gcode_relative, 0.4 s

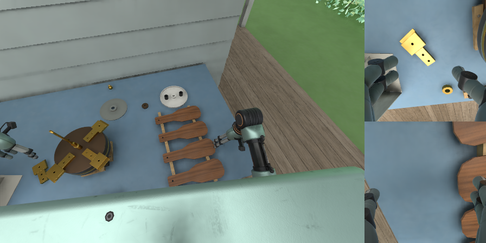R 358 -269 80, 0 0 -100, 0 100 0, 126, tips 0 -75 146, 12 74 147, -12 74 147. L 365 641 160, -14 10 -99, -18 -98 -7, 76, tips 0 47 145, 12 -45 146, -12 -47 147. Base. Camera 119 -5 750, 50 -5 -87, -10 -99 0

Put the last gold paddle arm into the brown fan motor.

T2 G91 G1 X-13.3 Y33.9 Z-45.8 A-3.5 B-6.1 C31.1 S76.1
